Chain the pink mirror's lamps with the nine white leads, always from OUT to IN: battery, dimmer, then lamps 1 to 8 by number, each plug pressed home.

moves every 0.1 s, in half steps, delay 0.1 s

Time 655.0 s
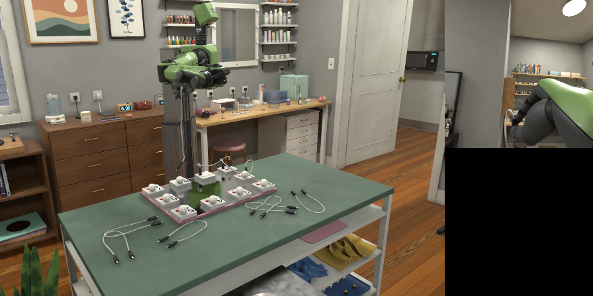C517 R460543557467558426424437484000t515536624i516559625m507544565r490542558e439532645

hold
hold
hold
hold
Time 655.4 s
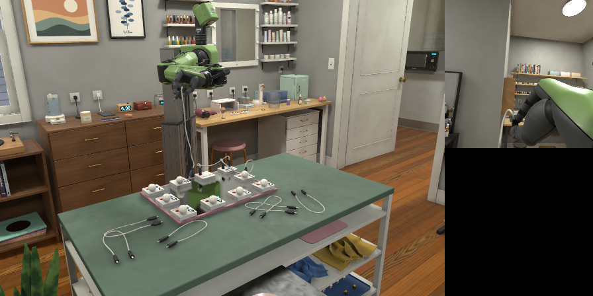C517 R460543557467558426424437484000t515536624i516559625m507544565r490542558e439532645

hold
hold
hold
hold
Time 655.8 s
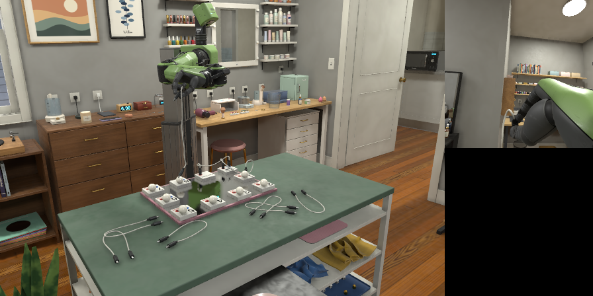C517 R460543557467558426424437484000t515536624i516559625m507544565r490542558e439532645

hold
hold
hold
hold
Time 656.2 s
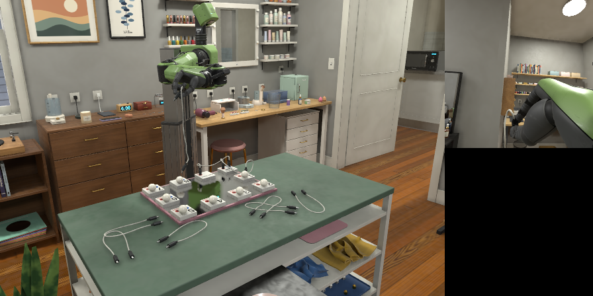C517 R460543557467558426424437484000t515536624i516559625m507544565r490542558e439532645

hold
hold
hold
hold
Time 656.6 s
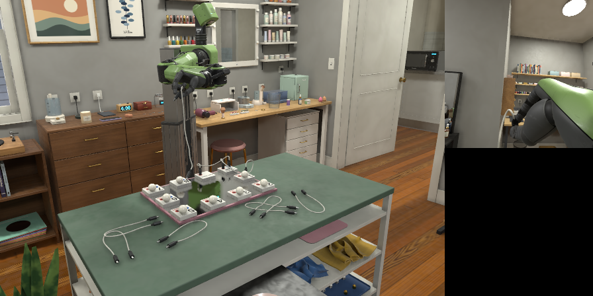C517 R460543557467558426424437484000t515536624i516559625m507544565r490542558e439532645

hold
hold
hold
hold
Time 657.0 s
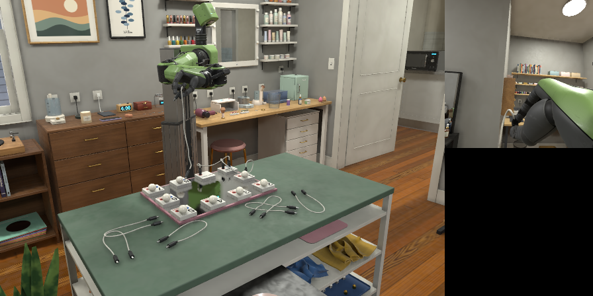C517 R460543557467558426424437484000t515536624i516559625m507544565r490542558e439532645

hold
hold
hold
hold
